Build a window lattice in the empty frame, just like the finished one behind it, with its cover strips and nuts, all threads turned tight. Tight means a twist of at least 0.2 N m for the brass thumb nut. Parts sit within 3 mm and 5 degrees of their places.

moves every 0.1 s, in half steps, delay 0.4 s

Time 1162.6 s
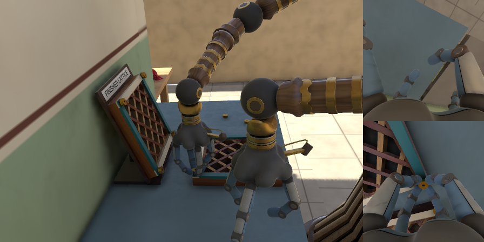C525 R497662503500600500400500494019t500480678i519500678m500519678r481500678e557552579 L534636411500600500585500447033t500526663i646500657m500474662r354500658e628546372

R504500502501600502500e537564488
R504500502501600502500
R504502502501598502500
R504500502500596500500
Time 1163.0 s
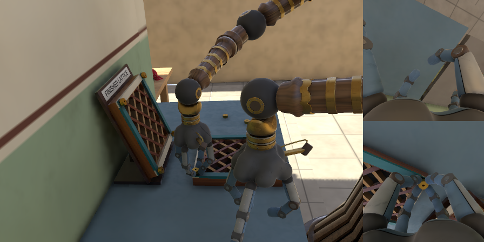C525 R497662503500600500422500563020t500480678i519500678m500519678r480500678e562564580 L534636411500600500585500447033t500526663i646500657m500474662r354500658e628546372

R503500500500598500500
R503500500501594502500i487501492m499486492r513500493e508508491
R504500502501560502500
hold
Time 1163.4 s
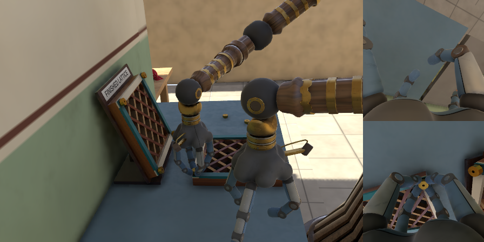C525 R497662503500600500487500599019t500480678i519500678m500519678r481500678e567571579 L534636411500600500585500447033t500526663i646500657m500474662r354500658e628546372

hold
hold
Rt500505498i493500497m500492497r507500497
Rt500501500i499500500m500499500r501500500
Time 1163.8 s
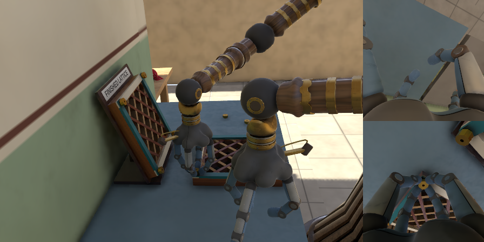C525 R497663503500600500533500594019t500480678i519500678m500519678r481499678e568572578 L534636411500600500585500447033t500526663i646500657m500474662r354500658e628546372

Rt500499500i501500500m500501500r499500500
Rt500498499i501500499m500501499r498500499
Rt500498499i502500499m500502499r498500499
Rt500498500i502500500m500503500r497500500
Rt500497500i503500500m500504500r497500500
R501498502t500498500m500502500
Rt500498500m500503500r498500500
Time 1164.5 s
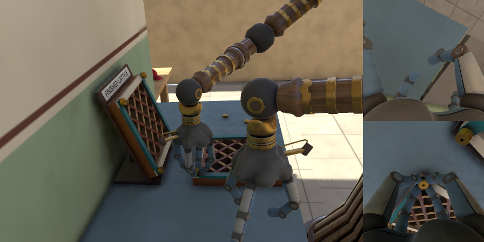C525 R497663503500600500532500595024t500478678i522500678m500521678r479499678e568572578 L534636411500600500585500447033t500526663i646500657m500474662r354500658e628546372

Ri502500501r498501501
Rt500498501m500502501r498501501
hold
hold
